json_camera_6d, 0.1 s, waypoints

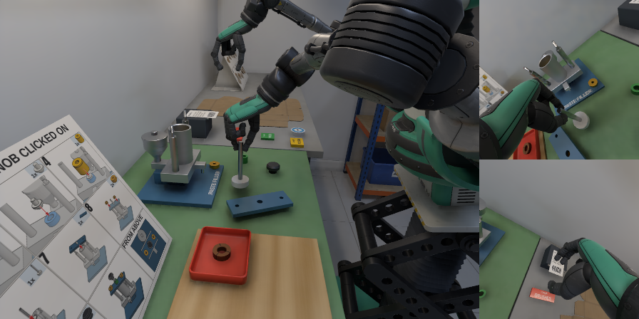R -33 -289 894, -2 89 46, -96 -14 23, 42, tips 15 18 124, 24 75 125, 6 76 125, -10 40 66, -22 39 59. L 0 -34 699, -6 89 46, 99 10 -7, 1, tips 15 -33 125, 16 -55 126, 7 -43 64, -10 -41 58, -22 -40 52. Base. Camera 422, 2 -89 -46
{"right": {"position": [-0.033, -0.289, 0.894], "rotation": [-0.269, 0.439, -0.857, -0.963, -0.141, 0.230], "gripper": 0.042, "thumb": [0.015, 0.018, 0.124], "index": [0.024, 0.075, 0.125], "middle": [0.006, 0.076, 0.125], "ring": [-0.010, 0.040, 0.066], "little": [-0.022, 0.039, 0.059]}, "left": {"position": [0.000, -0.034, 0.699], "rotation": [0.108, -0.454, 0.884, 0.992, 0.101, -0.069], "gripper": 0.001, "thumb": [0.015, -0.033, 0.125], "index": [0.016, -0.055, 0.126], "middle": [0.007, -0.043, 0.064], "ring": [-0.010, -0.041, 0.058], "little": [-0.022, -0.040, 0.052]}, "base": [0.000, 0.000, 0.000]}

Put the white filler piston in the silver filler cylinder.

{"right": {"position": [-0.032, -0.290, 0.894], "rotation": [-0.270, 0.440, -0.857, -0.963, -0.140, 0.231], "gripper": 0.042, "thumb": [0.015, 0.017, 0.124], "index": [0.024, 0.076, 0.125], "middle": [0.006, 0.076, 0.125], "ring": [-0.011, 0.042, 0.065], "little": [-0.021, 0.039, 0.059]}, "left": {"position": [-0.012, -0.089, 0.673], "rotation": [0.107, -0.454, 0.884, 0.993, 0.101, -0.069], "gripper": 0.000, "thumb": [0.016, -0.045, 0.121], "index": [0.018, -0.043, 0.122], "middle": [0.007, -0.044, 0.064], "ring": [-0.010, -0.042, 0.057], "little": [-0.022, -0.041, 0.052]}, "base": [0.000, 0.000, 0.001]}
